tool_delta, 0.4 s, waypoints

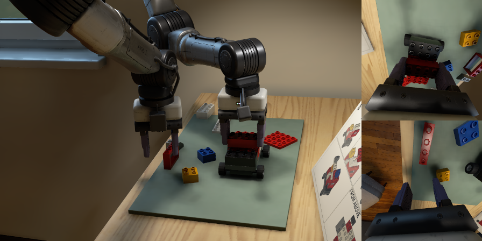R -69 454 956, 0 100 0, 100 0 4, 48. L 106 452 981, 0 100 0, -96 0 27, 63. Base. Camera 537, -2 38 92, 100 6 0

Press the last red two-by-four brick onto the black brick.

R500500500 L500500503500500500487 B500500500
